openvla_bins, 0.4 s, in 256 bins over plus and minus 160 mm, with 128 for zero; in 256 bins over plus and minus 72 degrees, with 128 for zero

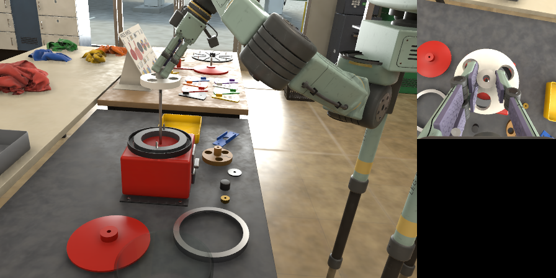R -118 -186 885, -59 76 27, -15 -42 89, 24. Base. Camera 554, 6 -91 -42

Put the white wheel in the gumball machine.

126 154 140 128 128 128 1 128 128 128
